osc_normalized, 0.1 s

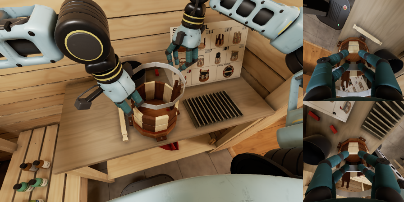R 466 -217 1055, -8 15 -99, -87 -50 0, 19, tips 18 -18 131, 19 18 131, -19 18 131, -19 -18 131. L 347 -8 1054, 8 -14 -99, 87 50 0, 21, tips 18 18 131, 19 -18 131, -19 -18 131, -19 18 131. Base. Head -15 54. Camera 124 -20 1363, 56 -15 -81, -26 -96 0

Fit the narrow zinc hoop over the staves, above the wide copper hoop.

[0.000, 0.000, 0.000, 0.000, 0.000, 0.000, 0.66, 0.000, 0.000, 0.000, 0.000, 0.000, 0.000, 0.000, 0.000, 0.000, 0.000, 0.000, 0.000, 0.000, 0.000, 0.000, 0.000, 0.000, 0.000, 0.63, 0.000, 0.000, 0.000, 0.000, 0.000, 0.000, 0.000, 0.000, 0.000, 0.000, 0.000, 0.000, 0.000, 0.000, 0.000, 0.000, 0.000]
